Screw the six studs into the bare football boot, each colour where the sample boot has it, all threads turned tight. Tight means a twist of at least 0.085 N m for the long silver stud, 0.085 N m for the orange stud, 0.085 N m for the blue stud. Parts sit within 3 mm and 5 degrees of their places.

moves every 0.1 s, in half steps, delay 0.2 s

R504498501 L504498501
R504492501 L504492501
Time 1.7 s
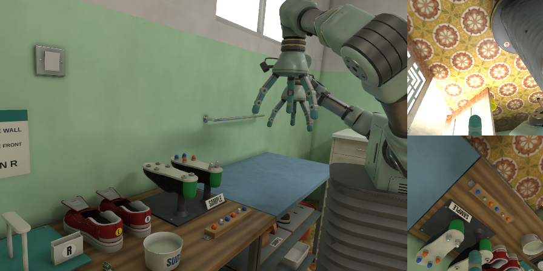C510 R584527510500600500461500408142t500418647i571541647m429541647e616491568 L555509433500600500539500592142t500582647i571459647m429459647e574477370

R504480501e500484500 L504480501e497482505
R502462500e500466500 L502460502e499464504
R502444500e500448498 L502442502e499446504
R502434500e500438498 L504432501e501438506
R504434501e500438500 L504434499e499438504
R504432501e500438500 L504434501e499438504
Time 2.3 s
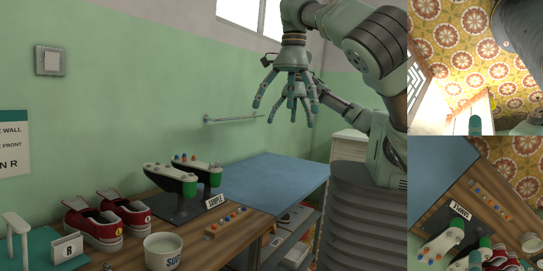C510 R584522510500600500461500408142t500418647i571541647m429541647e616484568 L555503433500600500539500592142t500582647i571459647m429459647e575470371

R504436501e500442500 L502436502e497440505
R502442502e498446502 L502442502e496444503
R502458502e494458503 L502456502e492456499
hold
hold
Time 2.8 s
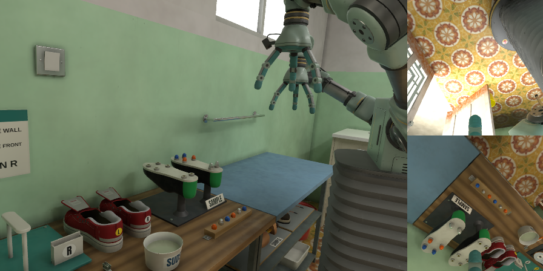C510 R584509510500600500461500408142t500418647i571541647m429541647e616472568 L555491433500600500539500592142t500582647i571459647m429459647e575459371

hold
hold
hold
B501502495
B503506484
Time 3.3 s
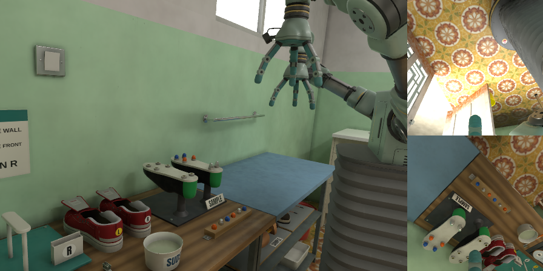C510 R584508510500600500461500408142t500418647i571541647m429541647e616471568 L555490433500600500539500592142t500582647i571459647m429459647e574458370

B506512470
B509518457
B512522446
B514525437
B516528430
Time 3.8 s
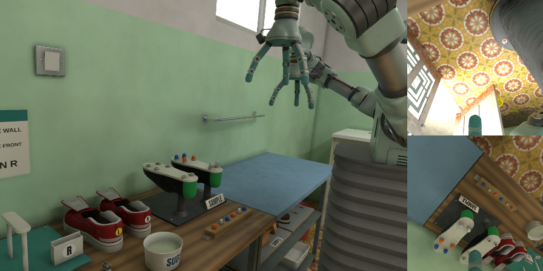C510 R585508515500600500450500413142t500418647i571541647m429541647e623471569 L547489442500600500550500586142t500582647i571459647m429459647e558457377

B517530425
B518530423
B518530423
B517529426
B515527431
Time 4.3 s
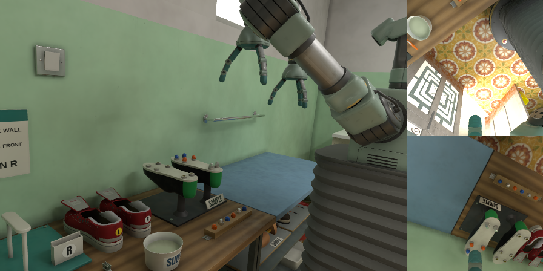C510 R587508525500600500428500430142t500418647i571541647m429541647e639471566 L531490464500600500572500570142t500582647i571459647m429459647e525457400

B514524439
B512521448
B509516460
B505511473
B502505487
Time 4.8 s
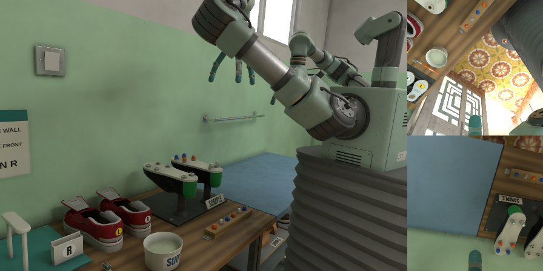C510 R591508532500600500415500447142t500418647i571541647m429541647e651471562 L523490485500600500585500553142t500582647i571459647m429459647e504457423

hold
hold
hold
hold
hold
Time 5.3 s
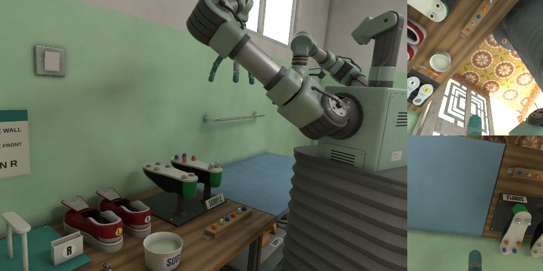C510 R593507532500600500414500449142t500418647i571541647m429541647e653471561 L524489487500600500586500551142t500582647i571459647m429459647e502457426

hold
hold
L506496497
hold
hold
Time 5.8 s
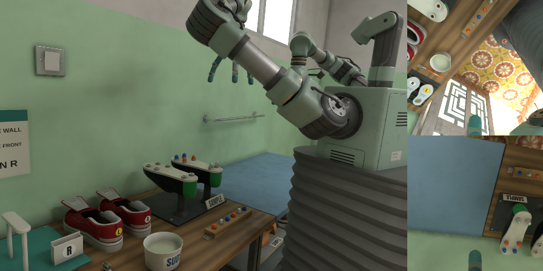C510 R592508533500600500414500449142t500418647i571541647m429541647e652471561 L523489487500600500586500551142t500582647i571459647m429459647e502457426

hold
L509514503500470500500t500498500i498501500m502501500
L513534508500438500500t500490500i491505500m509505500
L523564515500412500500t500488500i490506500m510506500
L532590523500402500500t500489500i490506500m510506500
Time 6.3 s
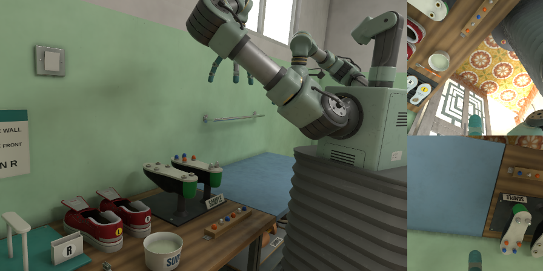C510 R592508533500600500414500449142t500418647i571541647m429541647e652471561 L524491487500600500579500561142t500579647i568461647m432461647e501459426

L539616528500398500500t500492500i491505500m509505500
L546636533500396500500t500494500i490506500m510506500
L550648537500396500500t500495500i490506500m510506500
L552654536500394500500t500495500i490506500m510505500
L552654536500394500500t500494500i490506500m510506500
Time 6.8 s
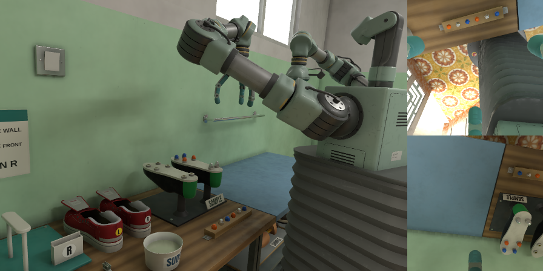C510 R592508533500600500414500449142t500418647i571541647m429541647e652471561 L530514493500600500525500597108t500564647i552470647m448470647e494472436

L550656535500394500500t500492500i490506500m510506500
L550656533502396500500t500491500i490506500m510506500
L545658529502396500500t500491500i490506500m510506500
L543658526502396500500t500491500i489506500m511506500
L538660520502394500500t500492500i489506500m511506500
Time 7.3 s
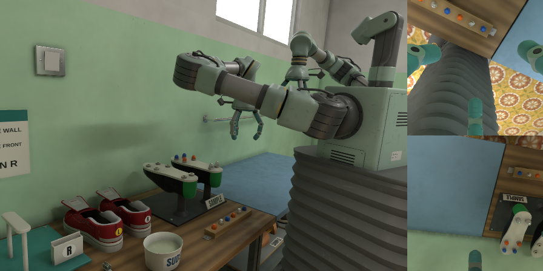C510 R592508533500600500414500449142t500418647i571541647m429541647e652471561 L540548501500600499451500587075t500552647i537479647m463479647e491491451

L532662513500394500500t500489500i489506500m511506500
L528664508500394500500t500488500i489506500m511506500
L522666501500396500500t500488500i489506500m511506500
L517664495502400500500t500487500i495503500m505503500
L513650492502416502500t500487499i495503499m505503499
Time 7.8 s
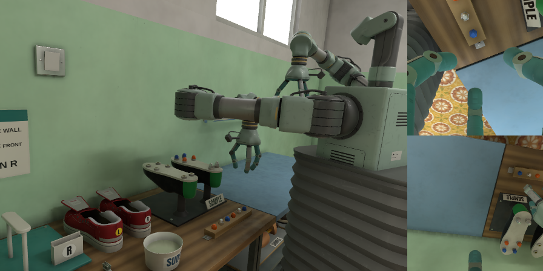C510 R592508533500600500414500449142t500418647i571541647m429541647e652471561 L545577503500600499409501541044t500537647i523487647m477487647e492516459

L511630492502436502500t500487500
L507598495t500494498i490506496m510506496
L507570495500480500500t500498500i499501500m501501500
L504540497500492500500t500495498i494504498m506504498
Lt500487495i488507493m512507493
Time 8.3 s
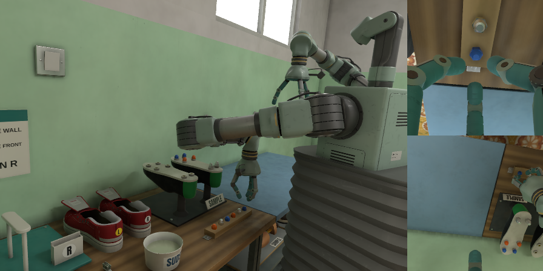C510 R592508533500600500414500449142t500418647i571541647m429541647e652471561 L547602503500600500400500501022t500523646i515491645m485491645e494535457

L502506498t500499500i499500500m501500500
Lt500502502i506496503m494497503
Li510494505
hold
hold
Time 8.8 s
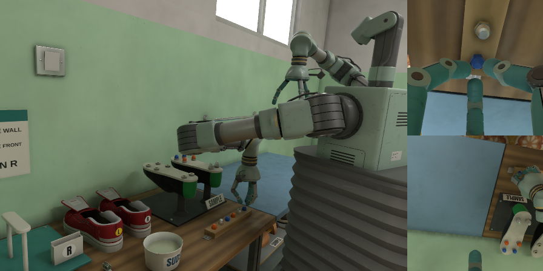C510 R592508533500600500414500449142t500418647i571541647m429541647e652471561 L547604502500600500400500500021t500520646i515491646m485491646e495537456

Lm499499500
L502496500
L504494499
hold
hold
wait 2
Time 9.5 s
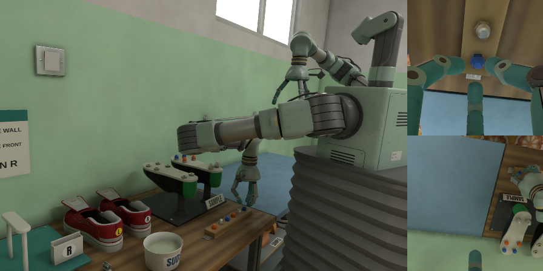C510 R592508533500600500414500449142t500418647i571541647m429541647e652471561 L547604502500600500400500500025t500520647i518490646m482490647e495537457

L500498498
L498502500
L496506501
L498510500
L500512500
L502512500
L502510500
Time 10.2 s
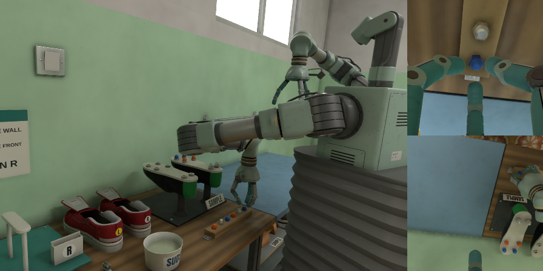C510 R592508533500600500414500449142t500418647i571541647m429541647e652471561 L547605503500600500400500500025t500520647i518490646m482490647e495537456

L502510500
L502510498
L502510498
L502508498
L502506500
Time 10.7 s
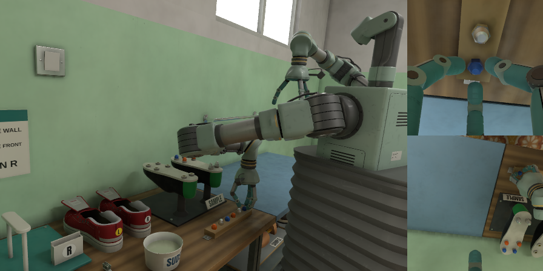C510 R592508533500600500414500449142t500418647i571541647m429541647e652471561 L547608503500600500400500500025t500520647i518490646m482490647e495539456

L502504500
L502504500
hold
L502502498
hold
